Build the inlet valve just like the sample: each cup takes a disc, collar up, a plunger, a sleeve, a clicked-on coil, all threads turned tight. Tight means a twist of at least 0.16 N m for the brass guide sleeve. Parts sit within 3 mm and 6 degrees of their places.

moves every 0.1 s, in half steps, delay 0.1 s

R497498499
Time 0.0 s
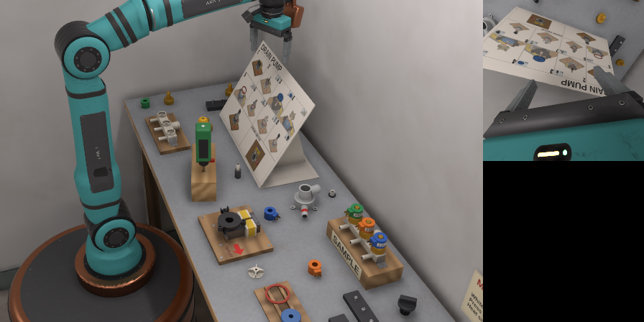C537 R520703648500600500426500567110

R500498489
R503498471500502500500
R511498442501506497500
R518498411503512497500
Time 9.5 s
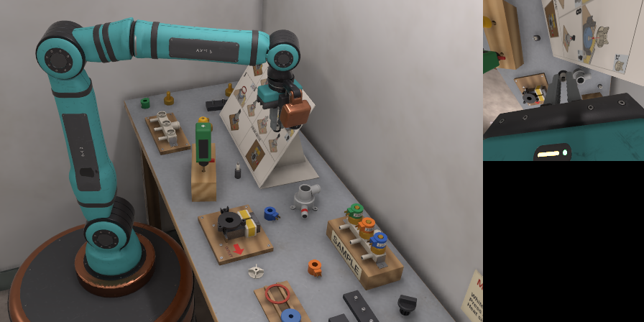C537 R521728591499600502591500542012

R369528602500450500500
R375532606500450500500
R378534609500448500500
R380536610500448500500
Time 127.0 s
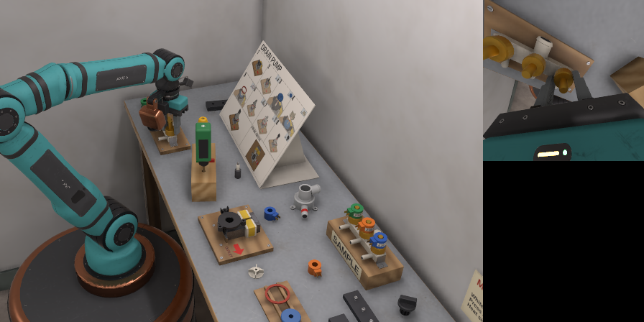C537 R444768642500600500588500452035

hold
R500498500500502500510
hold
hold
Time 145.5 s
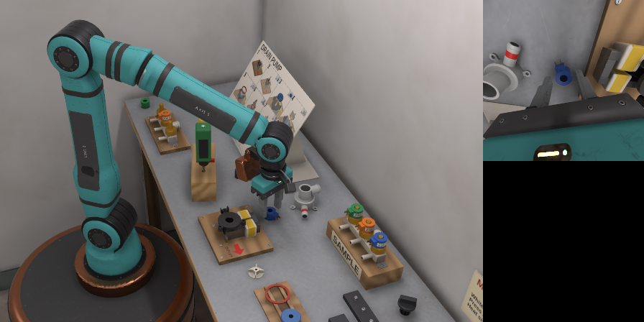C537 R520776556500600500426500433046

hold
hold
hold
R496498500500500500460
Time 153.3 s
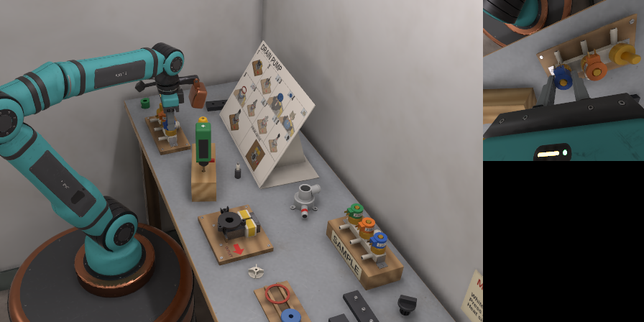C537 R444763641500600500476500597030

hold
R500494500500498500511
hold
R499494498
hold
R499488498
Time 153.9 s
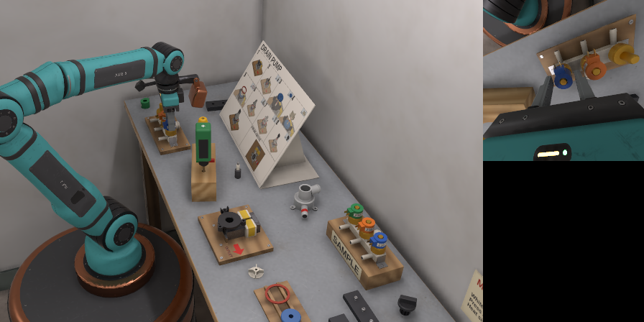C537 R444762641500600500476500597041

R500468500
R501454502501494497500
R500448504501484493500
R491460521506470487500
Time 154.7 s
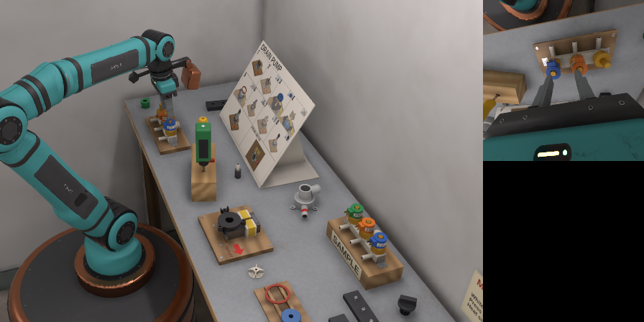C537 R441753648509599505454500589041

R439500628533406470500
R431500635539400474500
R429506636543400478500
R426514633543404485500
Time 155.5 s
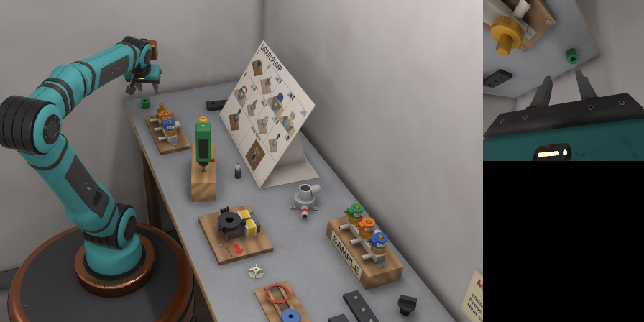C537 R420758690502584555400500504045

R480548536
R490528519505494502500
hold
hold
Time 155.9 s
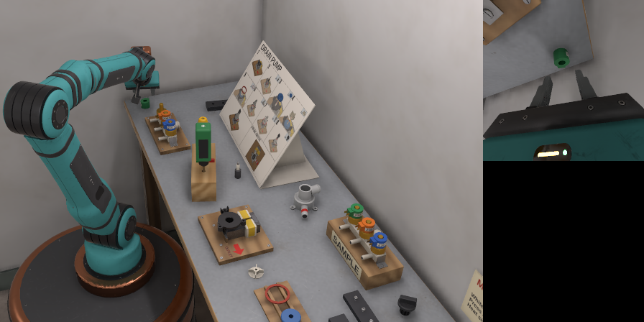C537 R415766699493579561401500489045

R499500498500500500500
hold
hold
R497516499
R497532499
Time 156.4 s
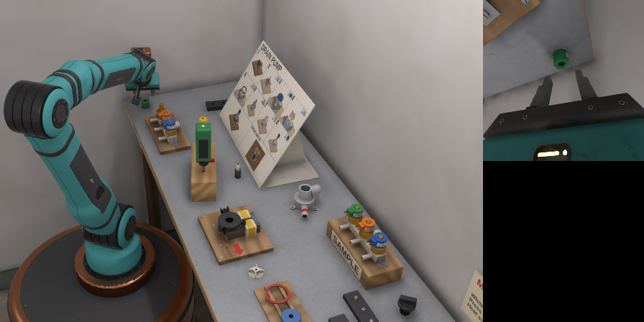C537 R415767699493579561401500489045

R497544499
R498544501
R497536499
R500522500
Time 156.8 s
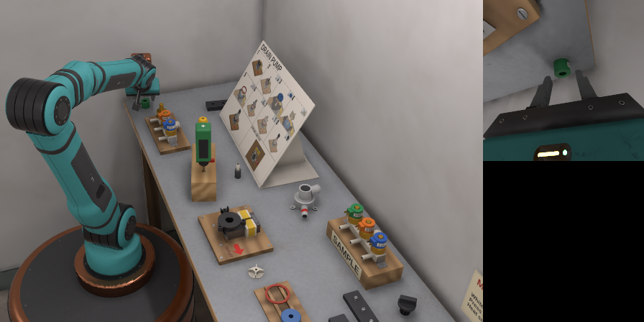C537 R415773699493579561401500489045

R499510498
hold
hold
R499498498500500500460
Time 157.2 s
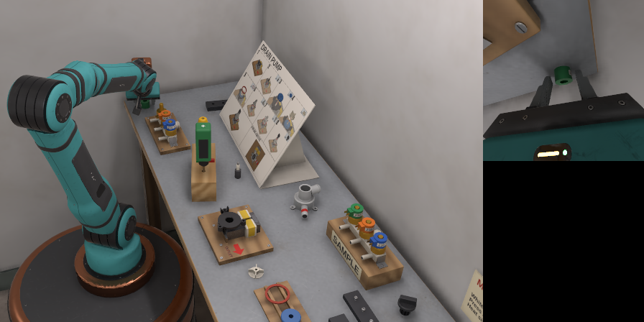C537 R415777699493579561401500489045

R499498498500500500460
R499498498500500500467
hold
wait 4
R499478498500498500500
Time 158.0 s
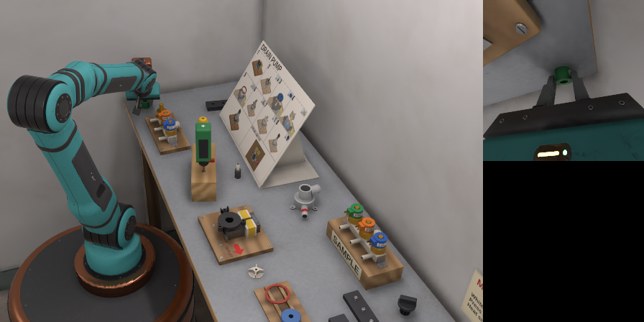C537 R415777699493579561401500489030

R499458496500492500500
R503444490500472500500
R504440483500452500500
R506440478500432500500
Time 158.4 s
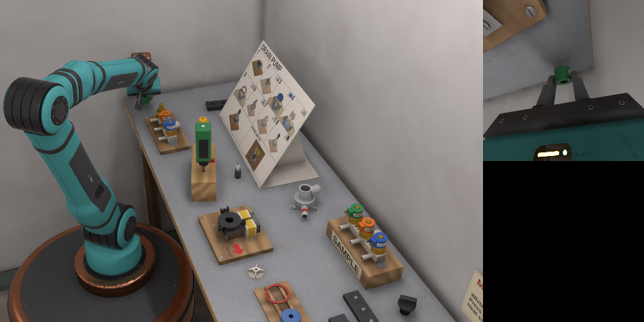C537 R415770698487579560402500480030

R509440468500414500500
R512444461500400500500
R516448455501392502500
R521452451499388503500
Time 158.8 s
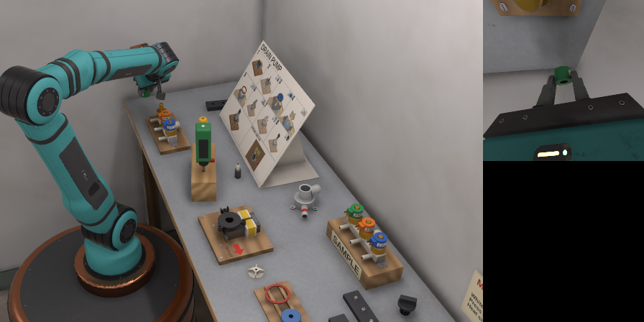C537 R417761692461579547424501435030

R525458445499386503500
R530462441498386501500
R536468434498386501500
R542474432496390501500
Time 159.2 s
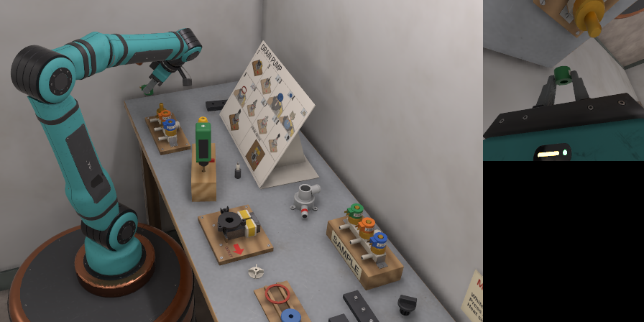C537 R422754683440579513480501402030

R545484430496400501500
R547492434496416500500
R543500442497442499500
R537504453497464499500
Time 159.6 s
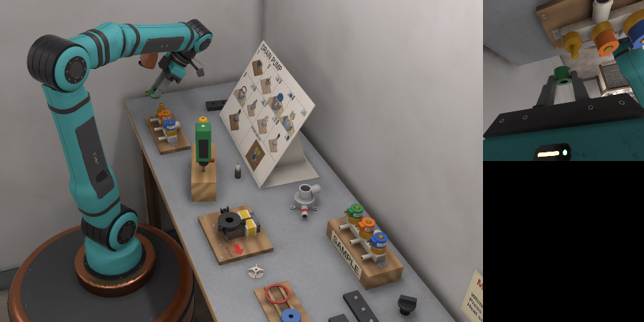C537 R429751672442579479535501406030

R523504471
hold
R502500495
hold
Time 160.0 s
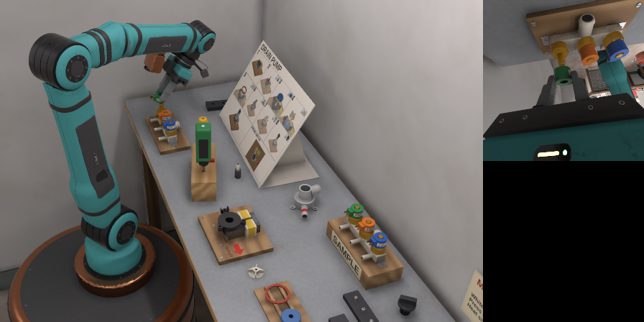C537 R433752668445579472545500411030

hold
R501504497
R501510497
R502514499
R500518500500498500500
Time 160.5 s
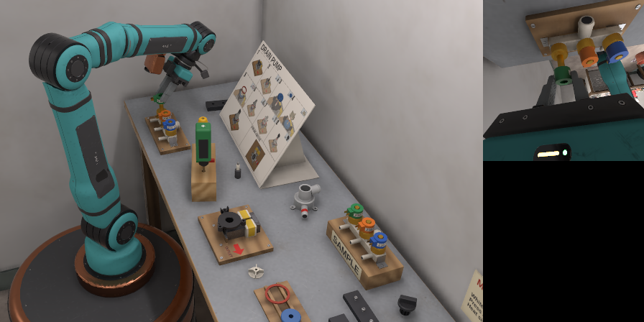C537 R433753667445579472545500411030

R499522498500492500500
R499526496500484500500
R499528498500478500500
R499528498500476500500
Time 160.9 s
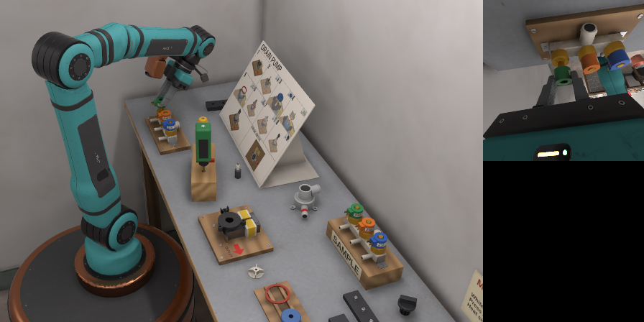C537 R433757667446579469550500413030

R499520498
hold
hold
R499498498502498499500
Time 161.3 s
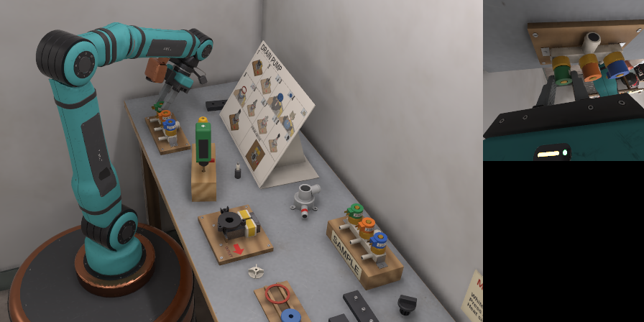C537 R433761667449578464557500418030

hold
hold
hold
R500506500
R500514500
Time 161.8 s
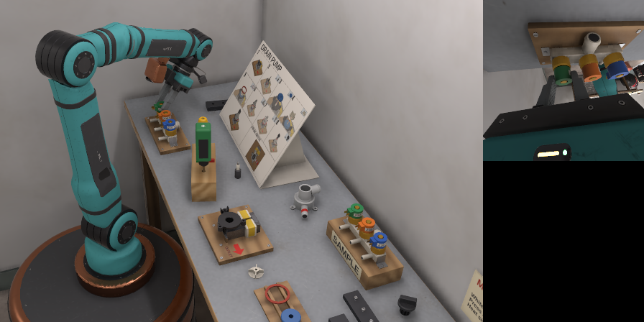C537 R433761667450579464558500419030

R500522500
R499528498
hold
hold
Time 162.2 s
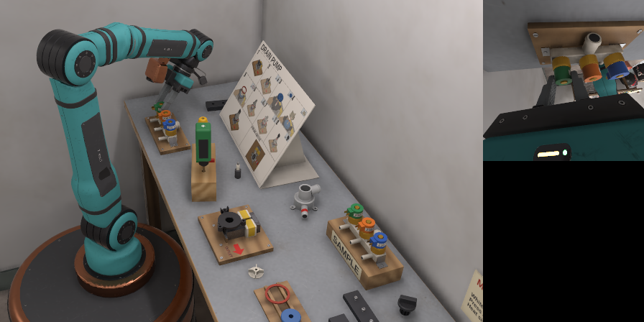C537 R433761667449578464558500419030

hold
R499510498
R499498498
R499494498
hold
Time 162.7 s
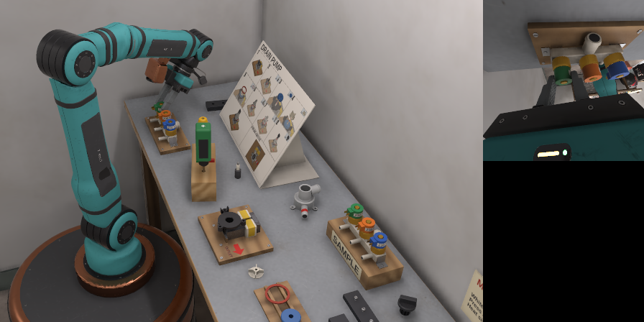C537 R433761667449578464558500419030

hold
hold
R500494500501500497512
hold
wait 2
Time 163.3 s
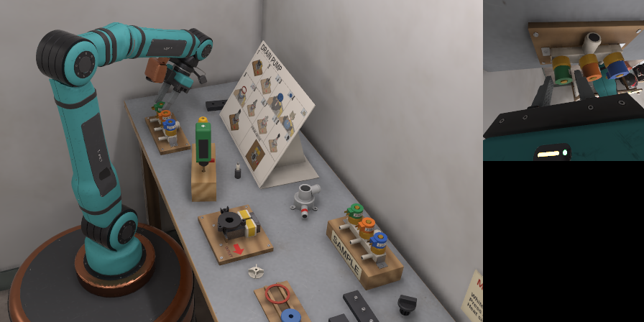C537 R433760667450579464558500419042

R499494498501502497500
R502486499504504494500
R503472501509506486500
R503458503515508479500
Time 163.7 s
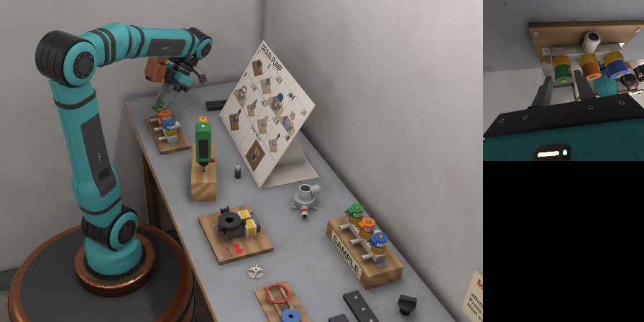C537 R433760667451580465558500418042

R503444503520510470500
R506434504524512464500
R509428505525514460540
R509424505524514458540
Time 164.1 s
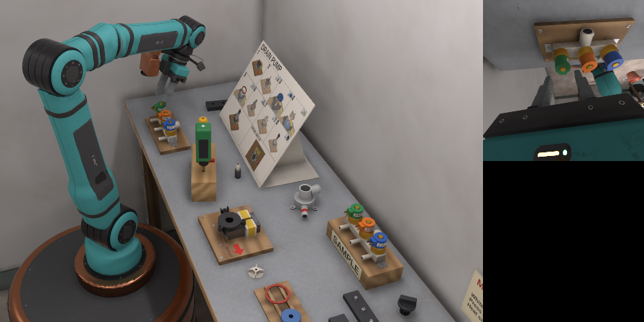C537 R434752668462589476553500415042

R509428505523512461540
R506434504520512464538
R506446504517510472500
R505458502513508478500
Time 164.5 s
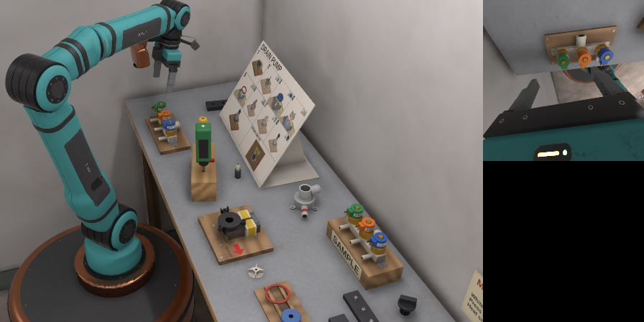C537 R436740669483598491546500411110

R504472500507504486500
hold
hold
hold
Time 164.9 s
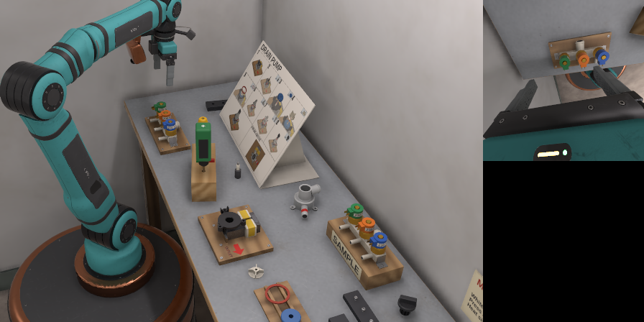C537 R437734670493600497543500410110

hold
hold
hold
R497498497
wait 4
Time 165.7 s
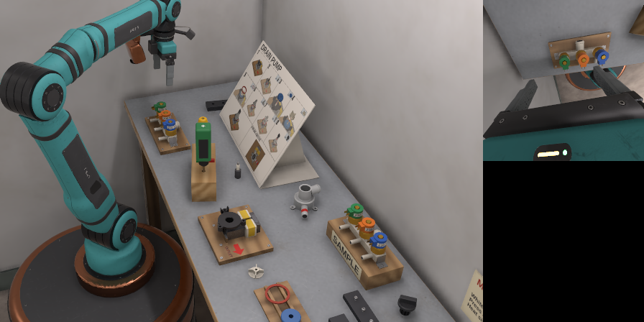C537 R437734670493600497543500410110

hold
hold
hold
hold
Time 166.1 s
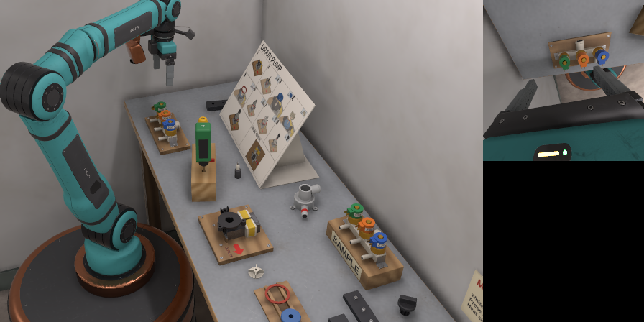C537 R437734670493600497543500410110

hold
hold
hold
hold
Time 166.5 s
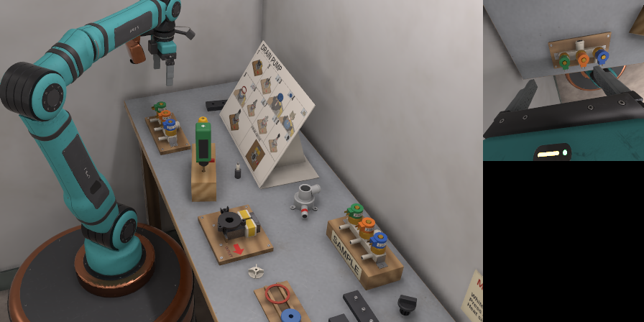C537 R437734670493600497543500410110

done
